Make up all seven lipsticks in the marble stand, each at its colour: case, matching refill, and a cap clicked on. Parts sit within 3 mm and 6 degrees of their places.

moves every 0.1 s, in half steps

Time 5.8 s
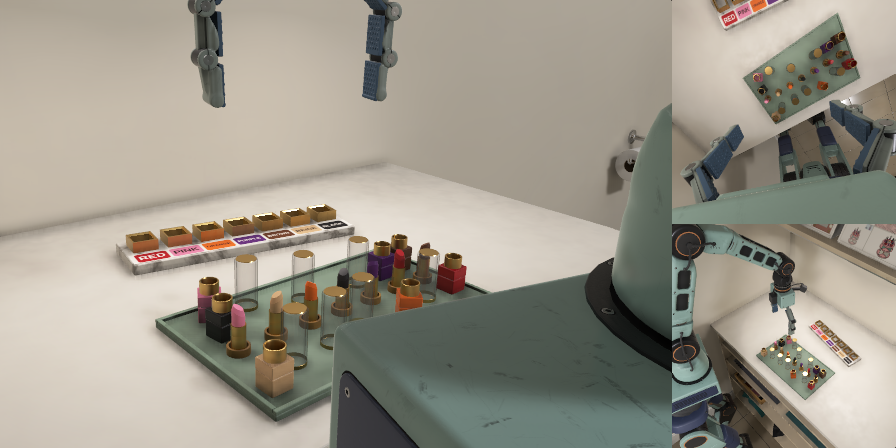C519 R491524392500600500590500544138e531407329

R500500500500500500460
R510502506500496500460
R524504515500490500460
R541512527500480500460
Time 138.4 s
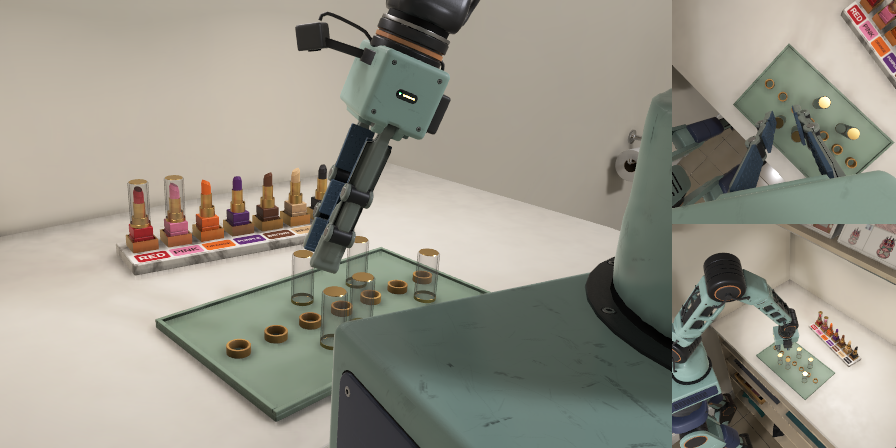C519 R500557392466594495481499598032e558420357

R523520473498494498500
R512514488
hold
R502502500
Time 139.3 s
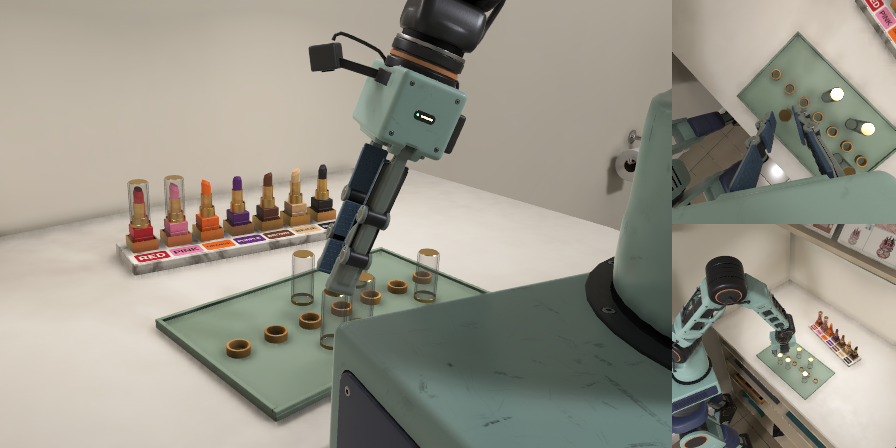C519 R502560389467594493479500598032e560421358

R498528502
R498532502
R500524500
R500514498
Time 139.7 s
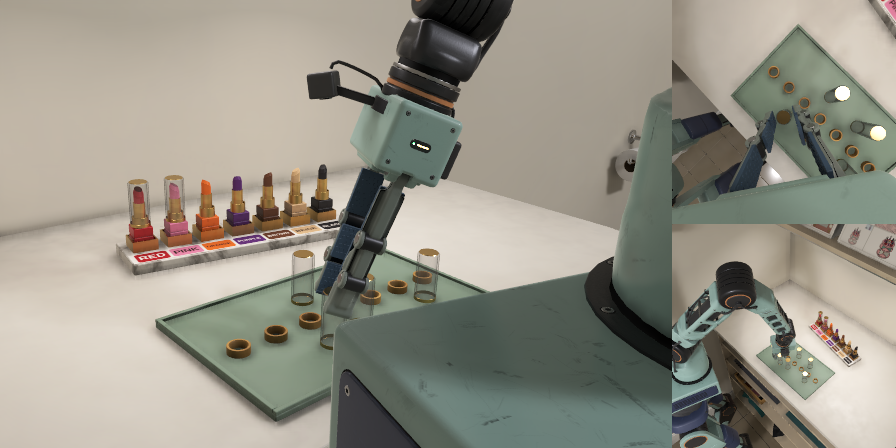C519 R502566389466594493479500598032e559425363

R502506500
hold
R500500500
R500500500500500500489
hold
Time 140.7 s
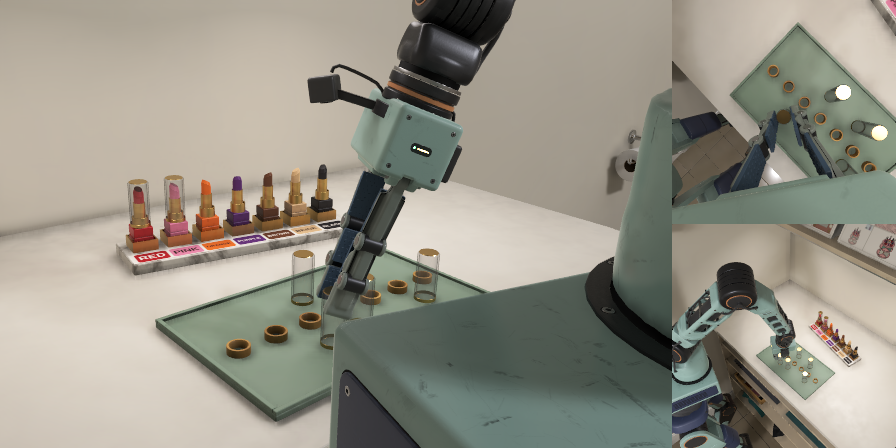C519 R502566389467594493479500598024e559426363

R490452514500506500500
R477436535500510500500
R462432557498512502500
R452440573498512502500
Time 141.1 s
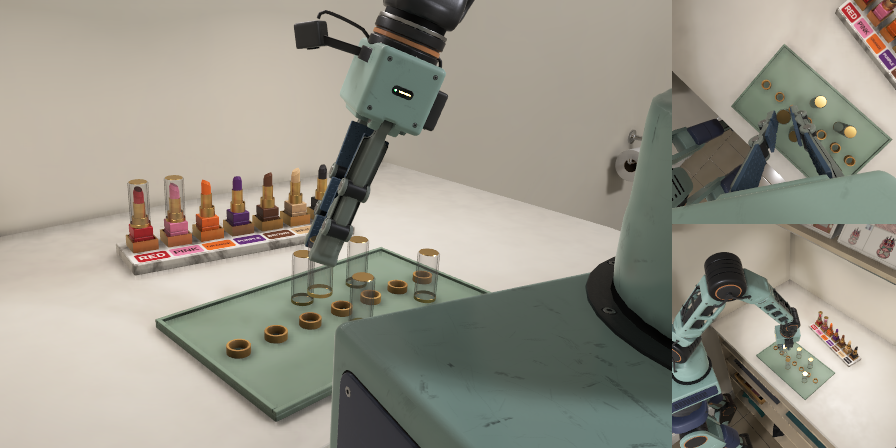C519 R497554397466594495486500599024e556420357

R448452580500512500500
R446462584502512500500
R444470586502514500500
R445474590502514502500
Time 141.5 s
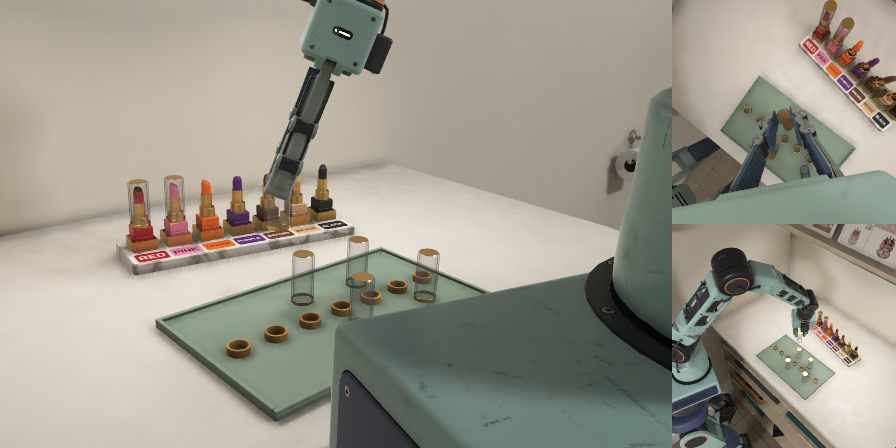C519 R485545415466594498496500600024e549422361

R443478590502514502500
R443482590502514500500
R443488590502514500500
R441492592502514502500
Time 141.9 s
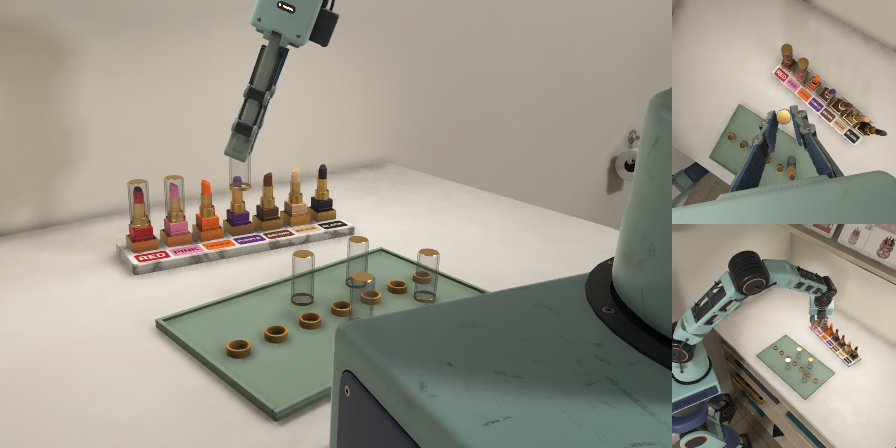C519 R473541434466594502506500600024e540430370

R443494590502514502500
R452500575502510500500
R462504559502508500500
R477508537
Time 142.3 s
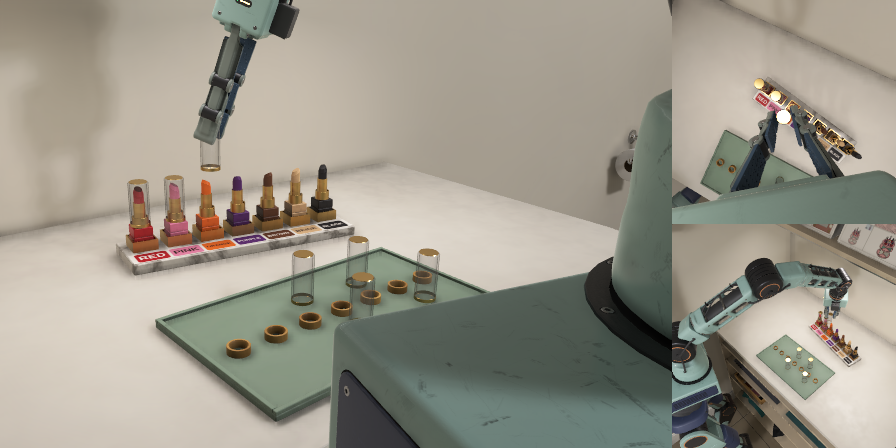C519 R463540449466594504513501599024e530442379

R491508518
R498504506
hold
hold
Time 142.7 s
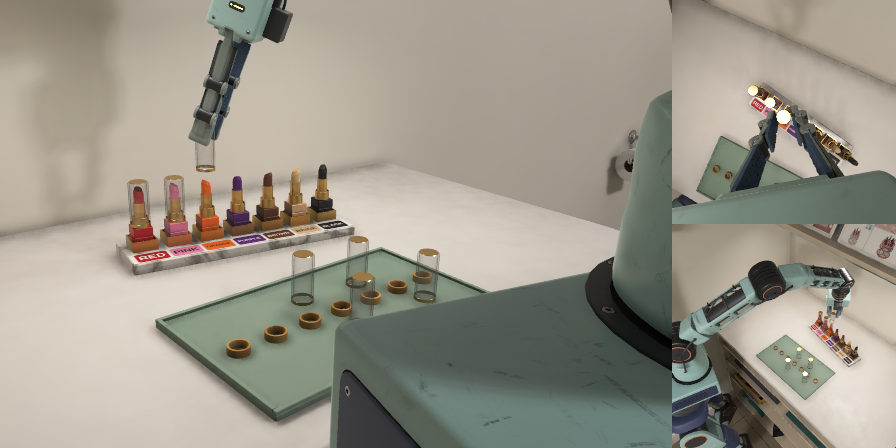C519 R460541453466594505514500599024e529444380

hold
hold
R500508500
R500518502
R500532502
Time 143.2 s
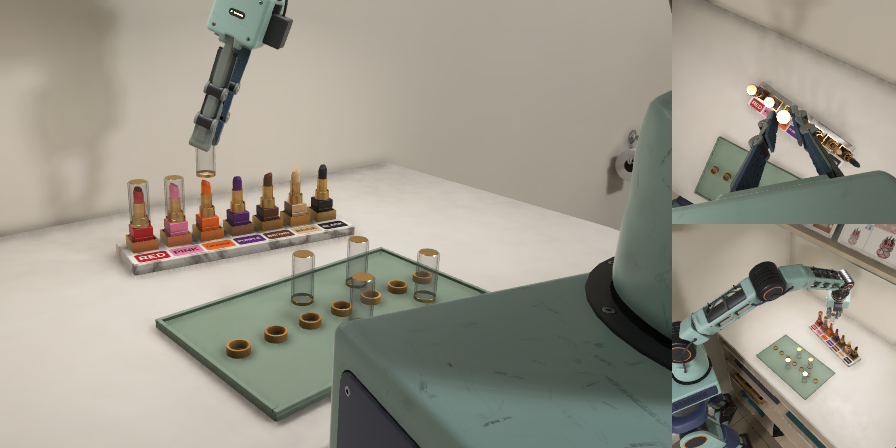C519 R460544453466594505514500599024e529445381

R500540500
R500540498
R500534500
R500526500
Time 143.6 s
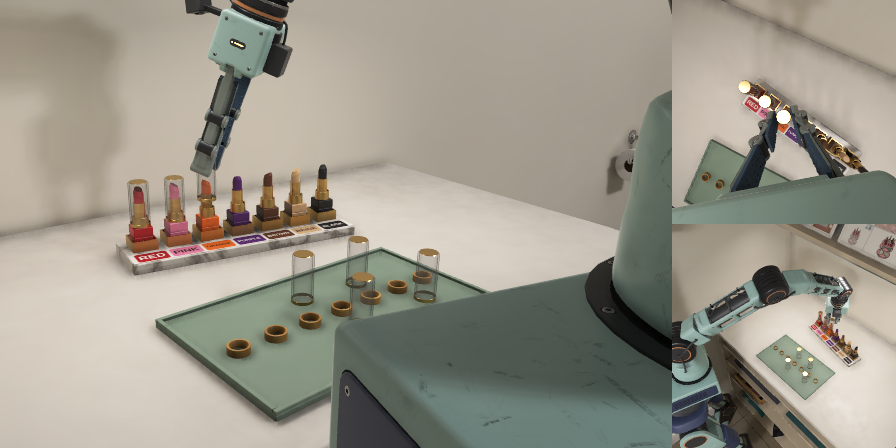C519 R461552453466594505514500599024e528448383

R500522500
R500518500
R500514500500500500490
R500510500
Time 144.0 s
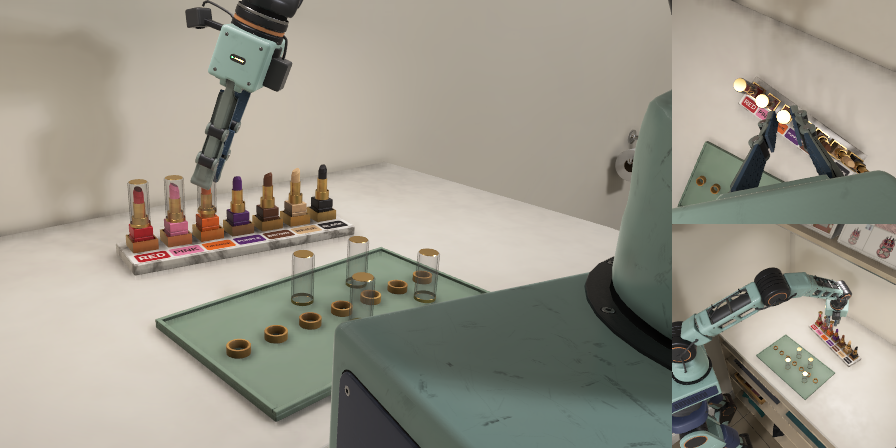C519 R461556453466594505514500599024e528450384

R500506500
hold
hold
hold
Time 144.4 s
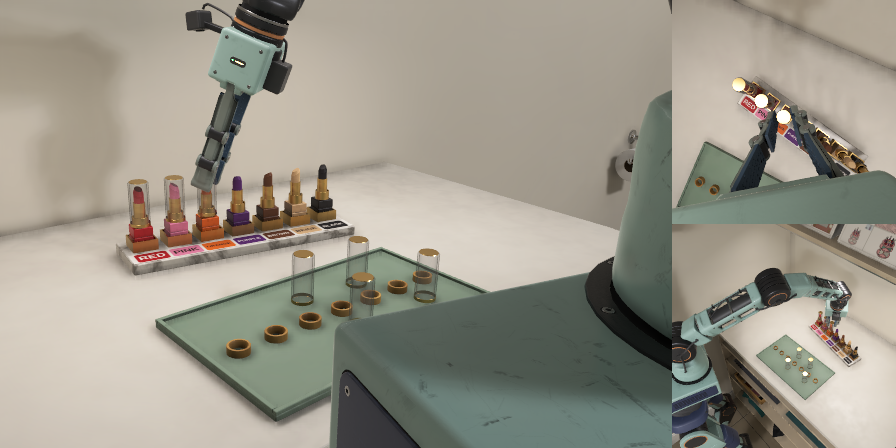C519 R461556453466594505514500599024e528451384

R500510500
R500520500
R500528498
R500536498
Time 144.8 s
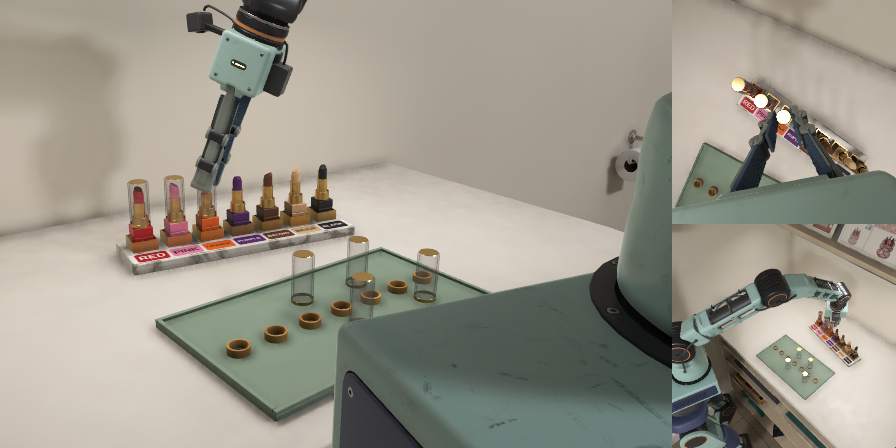C519 R460557453465593506514499599024e528452384

R500536498
R502536498
hold
hold
R502508498
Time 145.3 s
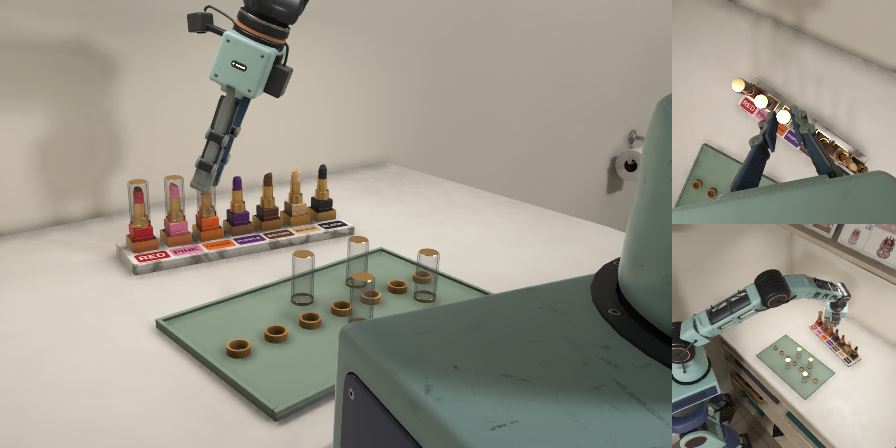C519 R460557453464593506514499599024e528452385

R502486498
R500482498
R500484498
hold
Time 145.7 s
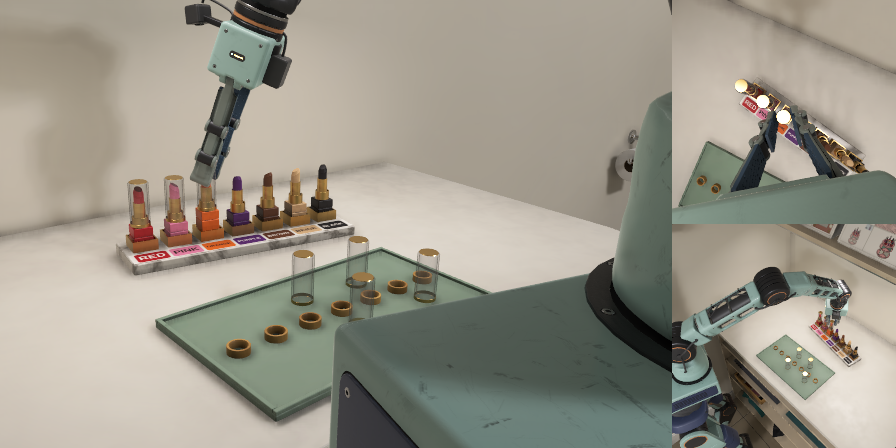C519 R460555453465594505514499599024e528450383

hold
hold
R502508500
R502514500
R500514500
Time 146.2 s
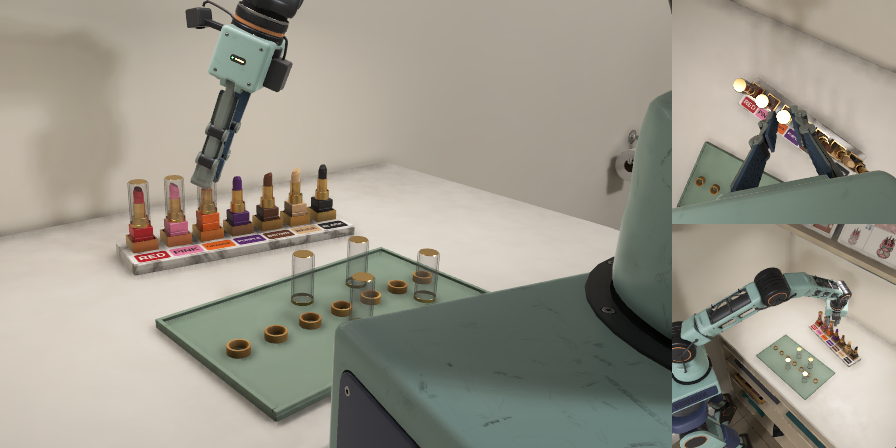C519 R461556453465594505514500599024e528451384

R500508500500500500510
R500502500500500500505
hold
hold
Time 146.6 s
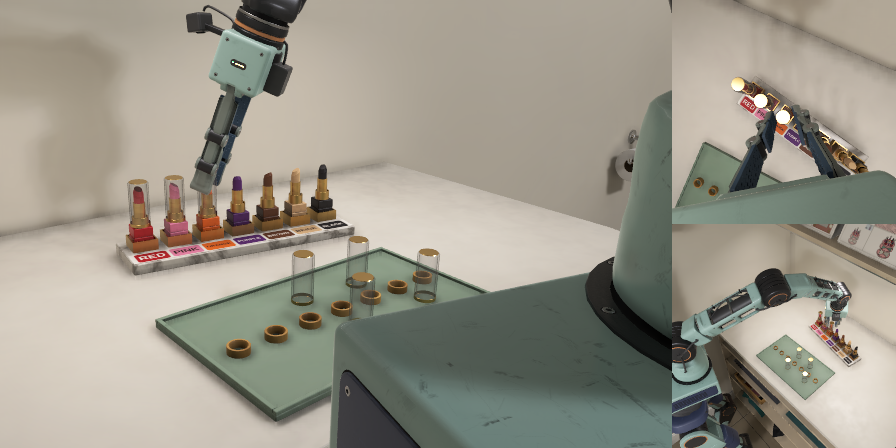C519 R461557453465594505514500599029e528451384

R500496500
R500478500
R502456498
R514440484500502500500
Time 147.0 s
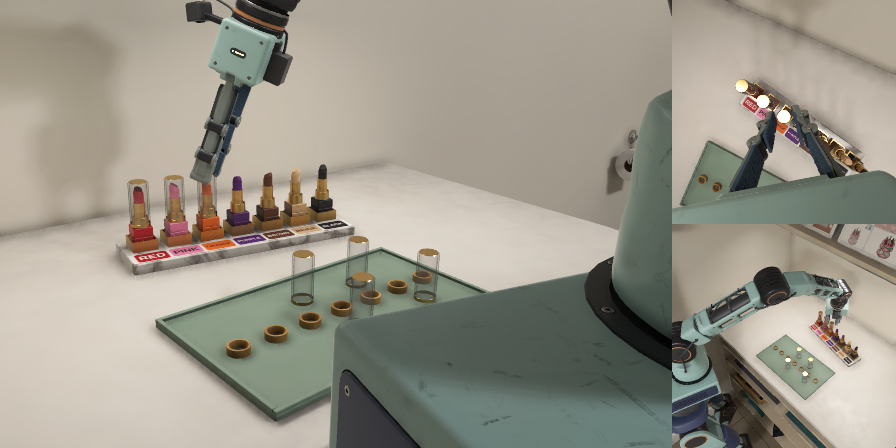C519 R461552453465594505514500599029e529449383

R527440465500504500500
R544464445500508500500
R554494428498508500503
R560512424498508500500
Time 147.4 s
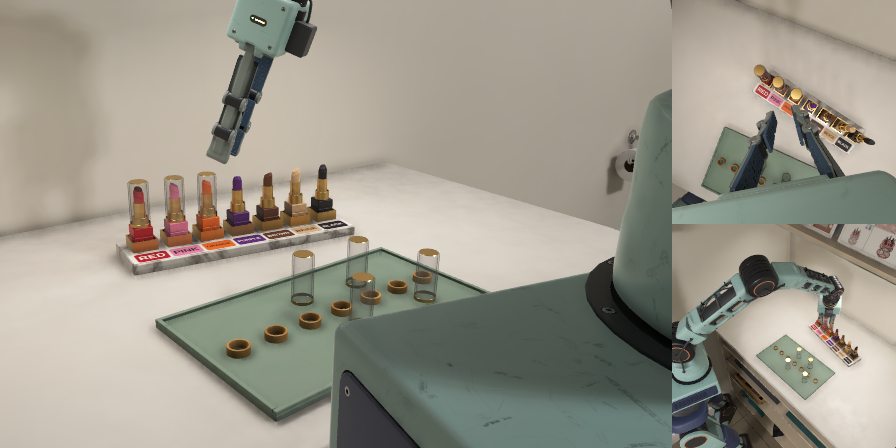C519 R469545442466594507519500598029e536434374

R560520424498508500500
R556526424498508498500
R558530426498508498500
R556532426498508500500
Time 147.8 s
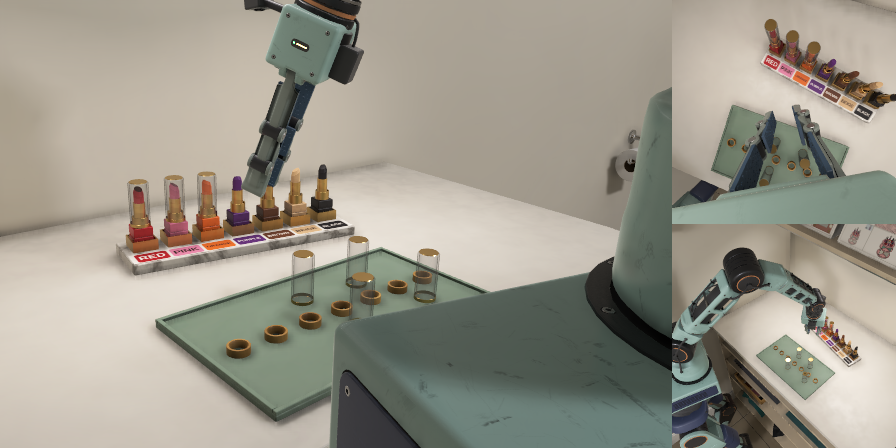C519 R482550425466594509526500597032e543425365

R554534430498508500500
R544534443498508498500
R533532457
R519524473500502500500
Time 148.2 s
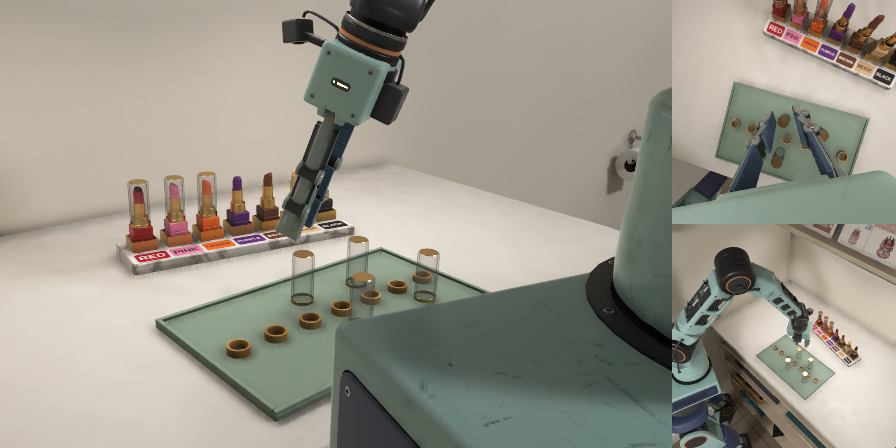C519 R492557413467594511531500595032e548422361

R510514488
R504508496
hold
hold
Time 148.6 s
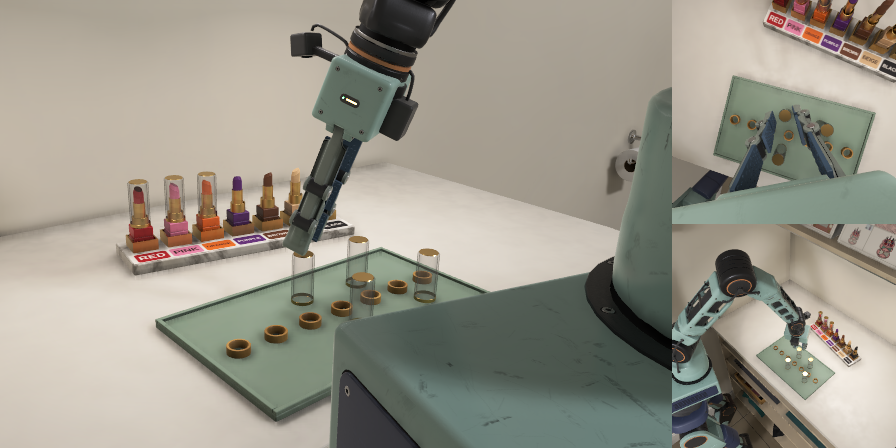C519 R494559411467594511531500595032e549423362

hold
hold
R500508502
R500516500
R500526500
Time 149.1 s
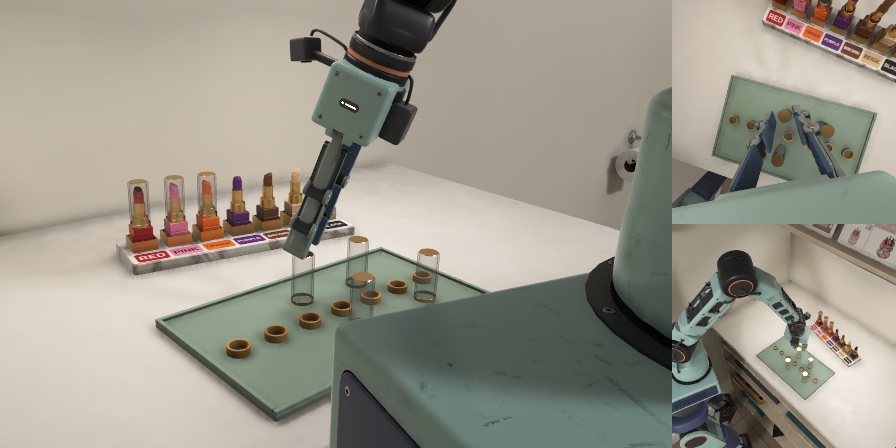C519 R494561411467594511531500595032e549424363

R500532500
R500526502
R500514500
R500506500
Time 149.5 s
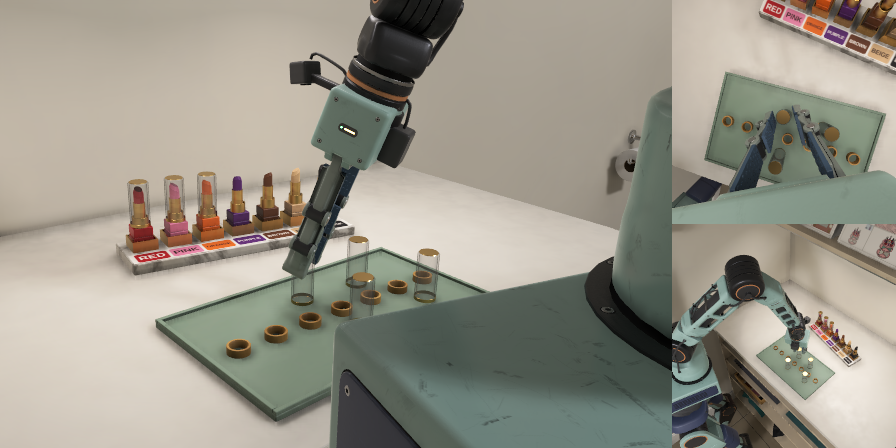C519 R494566411467594511531500595032e549427367

hold
hold
R500500500500500500489
hold
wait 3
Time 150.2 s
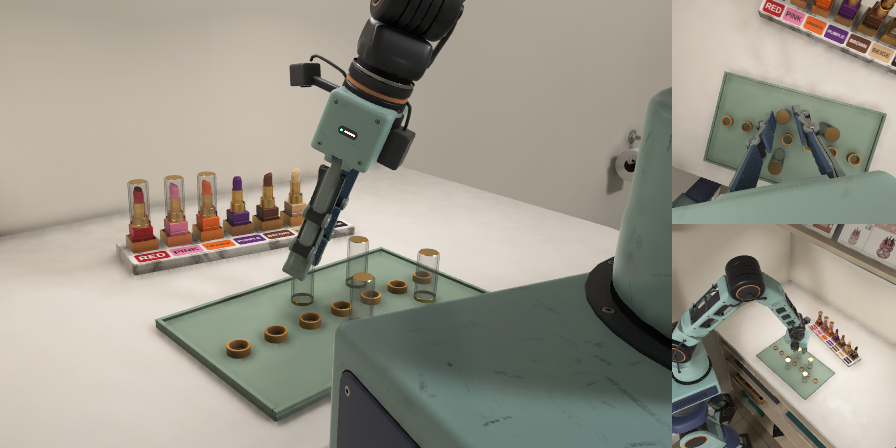C519 R494567411467594511531500595030e549427367

hold
hold
hold
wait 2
R490482514
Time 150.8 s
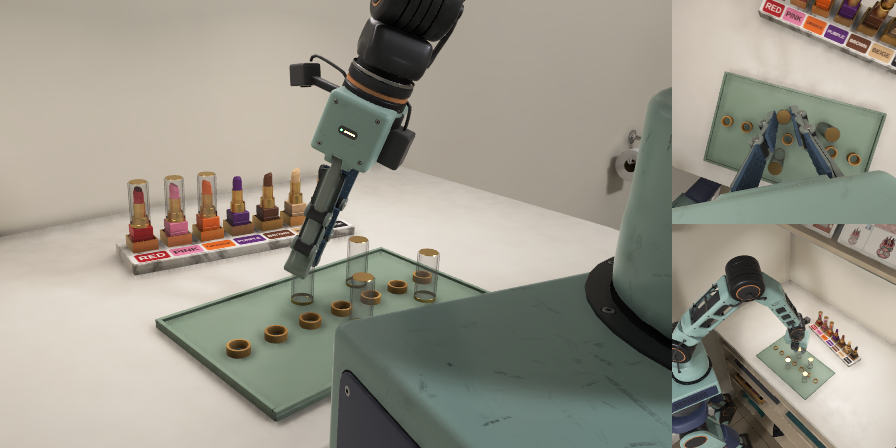C519 R494567411467594511531500595024e549427367

R483466533500498500500
R474456555498496498500
R464450573500496500500
R458450581500496500500
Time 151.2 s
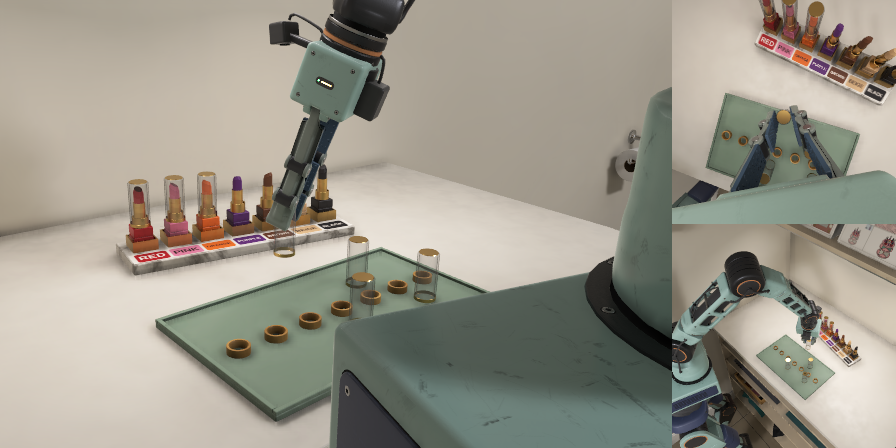C519 R487556425467594510529500596024e545427367

R460454583500496500500
R458456583502496500500
R458458583502496502500
R458460583502496502500
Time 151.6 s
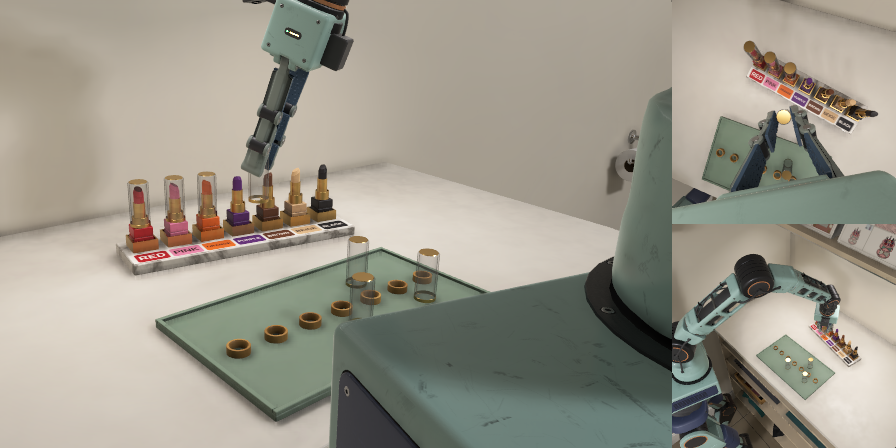C519 R478546443467594508525501597024e540432372

R458464585502496500500
R464474573502496500500
R470482559
R483492537
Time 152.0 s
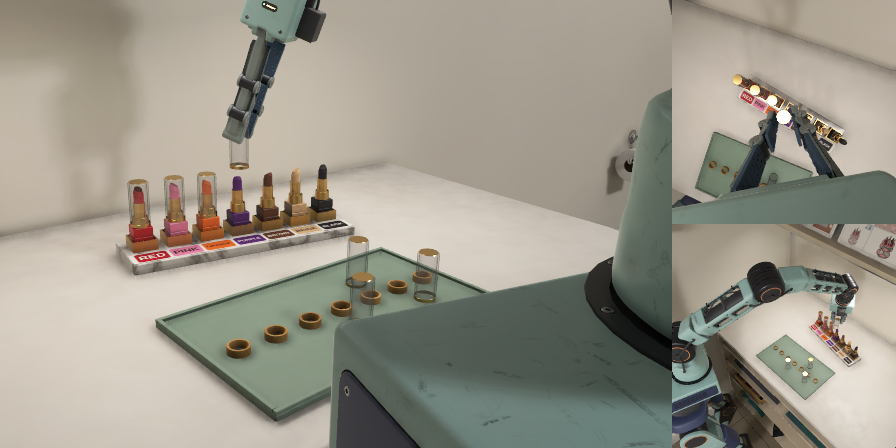C519 R470541457467594507523500597024e533442379

R491502518
hold
hold
hold
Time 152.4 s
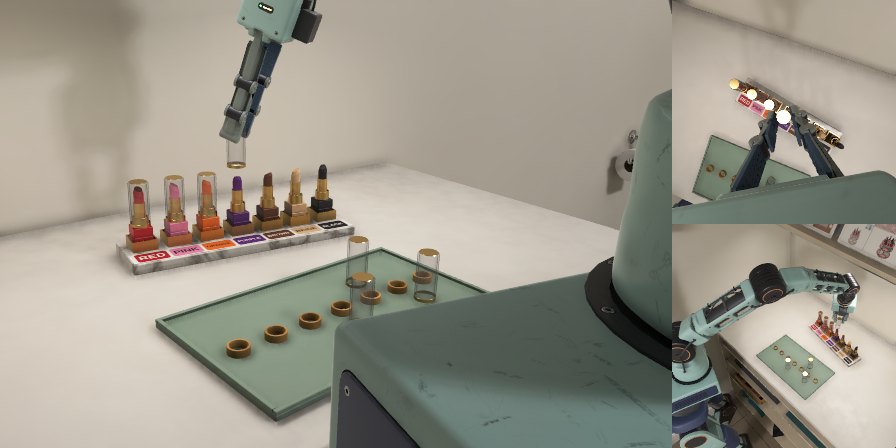C519 R469542458466594508523500597024e532444381

hold
R500500502
hold
R500500500
hold
R500500500
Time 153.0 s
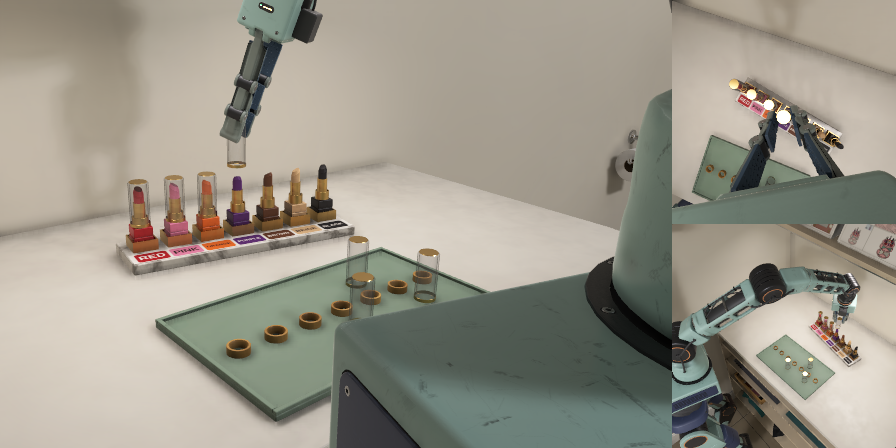C519 R469541459466594508523500597024e532444381

R500508500
R502518502
R502532500
R502540500
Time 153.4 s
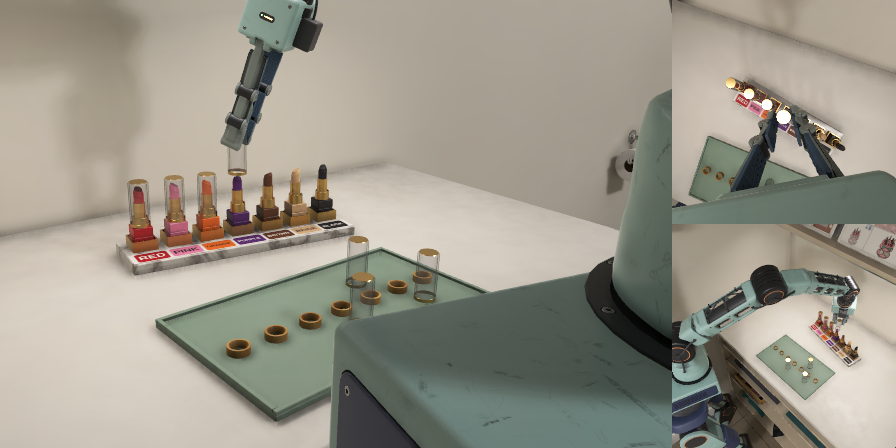C519 R470545459466594508523500597024e532446382

R500540500
R500534500
R500528500
R500522500
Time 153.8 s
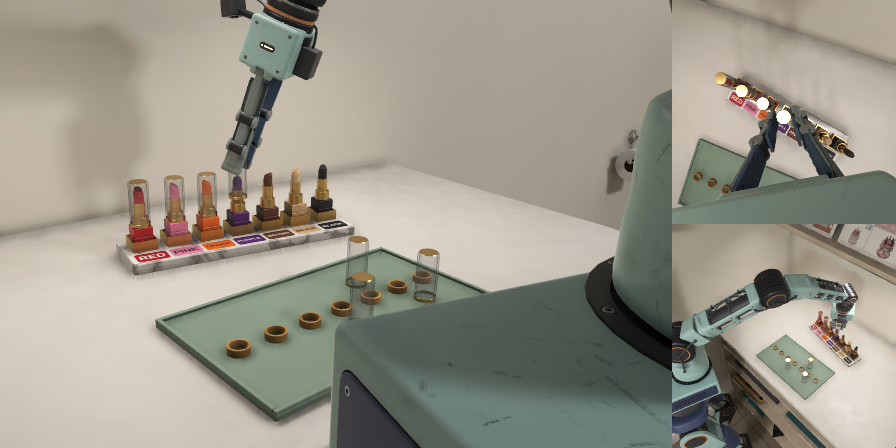C519 R470553459466594508523500597024e532449384

R500518500
R500514500500500500492
R500510500
R500506500
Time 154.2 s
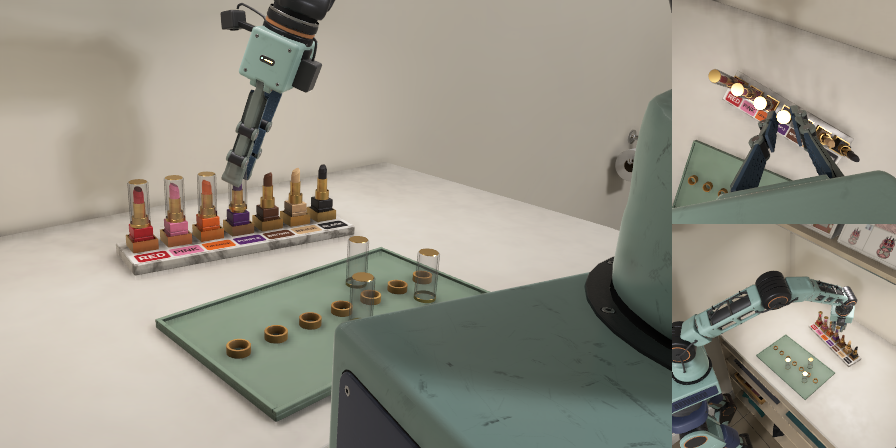C519 R470556459466594508523500597024e532451385

hold
hold
hold
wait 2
R500510500
